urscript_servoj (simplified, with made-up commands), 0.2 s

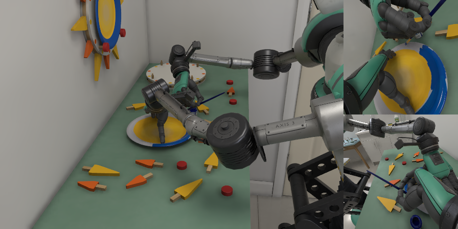R joints 55 42 -34 78 112 -102 -27, 455 -186 77, -67 26 -70, 34 94 3, 0, tips 17 38 106, 19 54 108, 7 45 62, -10 43 56, -22 42 51. L joints 78 4 -70 59 78 -59 -29, 576 -132 2, 0 -1 -100, -25 97 -1, 96, tips 15 36 106, 21 -130 107, 4 -131 108, -13 -131 105, -31 -125 83. Torso joints 191. Base. Camera 331 878 603, 18 -87 -46, -98 -19 -3
right: servoj([0.9559, 0.7300, -0.5928, 1.3575, 1.9504, -1.7791, -0.4662])
right: rq_move(255)
right: set_thumb([0.017, 0.038, 0.106])
right: set_index([0.019, 0.054, 0.108])
right: set_middle([0.007, 0.045, 0.062])
right: set_ring([-0.010, 0.043, 0.056])
right: set_little([-0.022, 0.042, 0.051])
left: servoj([1.3548, 0.0670, -1.2296, 1.0372, 1.3661, -1.0275, -0.5130])
left: rq_move(0)
left: set_thumb([0.015, 0.036, 0.106])
left: set_index([0.021, -0.130, 0.107])
left: set_middle([0.004, -0.131, 0.108])
left: set_ring([-0.013, -0.131, 0.105])
left: set_little([-0.031, -0.125, 0.083])
set_torso([0.191])
set_base([0.000, 0.000, 0.0000])

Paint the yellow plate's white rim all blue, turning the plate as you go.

right: servoj([0.9629, 0.7259, -0.6045, 1.3635, 1.9207, -1.7816, -0.4986])
right: set_thumb([0.020, 0.059, 0.095])
right: set_index([0.026, 0.030, 0.081])
left: servoj([1.3503, 0.0651, -1.2301, 1.0279, 1.3698, -1.0278, -0.5234])
left: set_index([0.021, -0.129, 0.107])
left: set_middle([0.004, -0.130, 0.109])
